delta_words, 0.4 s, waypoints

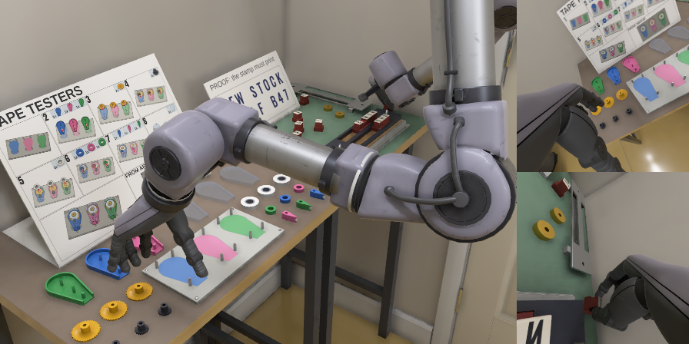R 341 673 1492, 43 86 28, -26 -18 95, 4, tips 15 32 124, 21 59 126, 5 44 73, -11 40 65, -27 38 58. L -140 541 662, 18 98 -8, 83 -19 -53, 96, tips 15 12 123, 26 -105 124, 5 -106 125, -16 -106 122, -40 -102 103. Base. Camera 708, -1 51 86, 100 2 0

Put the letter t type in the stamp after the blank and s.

R left 13 up 56 near 19 tipnear 1 ccw 2 tipright 1 close 4t501512496i499490496m500500495r500500495l500500496 L right 0 B500500500
